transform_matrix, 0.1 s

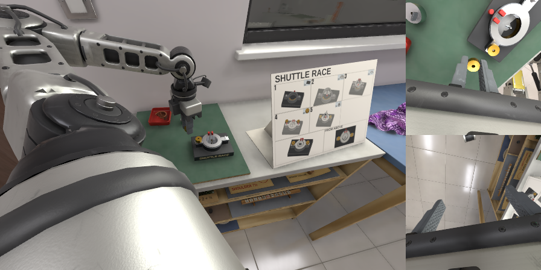R 318 -125 372, 0 0 -100, 0 100 0, 110. L 264 408 104, 0 1 -100, -7 -100 0, 21. Base. Head 55 45. Camera 87 67 446, 41 58 -70, 82 -58 0
right matrix: -1.000 0.000 0.000 0.318 0.000 1.000 0.002 -0.125 0.000 0.002 -1.000 0.372; gripper: 0.110
left matrix: 0.997 -0.073 -0.001 0.264 -0.073 -0.997 0.005 0.408 -0.001 -0.005 -1.000 0.104; gripper: 0.021
base: 0.000 0.000 0.000
head: 0.958 0.779

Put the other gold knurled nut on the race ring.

left matrix: 0.944 0.331 -0.003 0.284 0.331 -0.943 0.004 0.393 -0.002 -0.005 -1.000 0.103; gripper: 0.000
